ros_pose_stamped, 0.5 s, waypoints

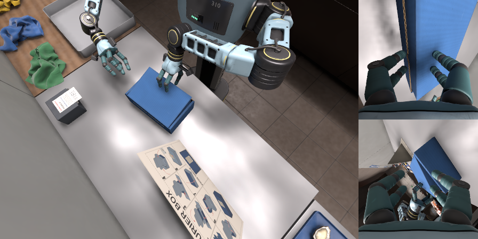R 472 -211 958, 32 85 -42, -64 -13 -76, 51, tips 19 -34 131, 19 34 131, -19 34 131, -19 -34 131. L 399 -6 931, 38 -3 -92, 92 -9 39, 49, tips 18 35 131, 19 -31 131, -19 -32 131, -19 34 131. Base. Camera 680 253 1577, -24 -19 -95, -55 83 -2
right_pose: {position: {x: 0.4719, y: -0.2113, z: 0.9581}, orientation: {x: -0.750, y: 0.383, z: 0.062, w: 0.535}}
right_gripper: {position: 0.0514}
right_thumb: {thumb_x: 0.0186, thumb_y: -0.0338, thumb_z: 0.1312}
right_index: {index_x: 0.0186, index_y: 0.0337, index_z: 0.1308}
right_middle: {middle_x: -0.0186, middle_y: 0.0337, middle_z: 0.1315}
right_ring: {ring_x: -0.0186, ring_y: -0.0336, ring_z: 0.1309}
left_pose: {position: {x: 0.3989, y: -0.0063, z: 0.9311}, orientation: {x: 0.726, y: 0.659, z: 0.134, w: 0.145}}
left_gripper: {position: 0.0495}
left_thumb: {thumb_x: 0.0185, thumb_y: 0.0345, thumb_z: 0.1312}
left_index: {index_x: 0.0186, index_y: -0.0311, index_z: 0.1305}
left_middle: {middle_x: -0.0186, middle_y: -0.0320, middle_z: 0.1306}
left_ring: {ring_x: -0.0186, ring_y: 0.0344, ring_z: 0.1309}
base: {forward: 0.0000, left: 0.0000, turn_left: 0.000}

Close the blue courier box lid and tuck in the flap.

right_pose: {position: {x: 0.5510, y: -0.2775, z: 0.9412}, orientation: {x: -0.687, y: 0.572, z: -0.143, w: 0.425}}
right_gripper: {position: 0.0512}
right_thumb: {thumb_x: 0.0186, thumb_y: -0.0340, thumb_z: 0.1312}
right_index: {index_x: 0.0186, index_y: 0.0339, index_z: 0.1316}
right_middle: {middle_x: -0.0186, middle_y: 0.0327, middle_z: 0.1315}
right_ring: {ring_x: -0.0186, ring_y: -0.0337, ring_z: 0.1308}
left_pose: {position: {x: 0.3933, y: -0.0060, z: 0.8997}, orientation: {x: 0.728, y: 0.656, z: 0.133, w: 0.148}}
left_gripper: {position: 0.0384}
left_thumb: {thumb_x: 0.0185, thumb_y: 0.0296, thumb_z: 0.1305}
left_index: {index_x: 0.0186, index_y: -0.0272, index_z: 0.1308}
left_middle: {middle_x: -0.0186, middle_y: -0.0273, middle_z: 0.1309}
left_ring: {ring_x: -0.0186, ring_y: 0.0265, ring_z: 0.1305}
base: {forward: -0.0002, left: 0.0001, turn_left: 0.000}
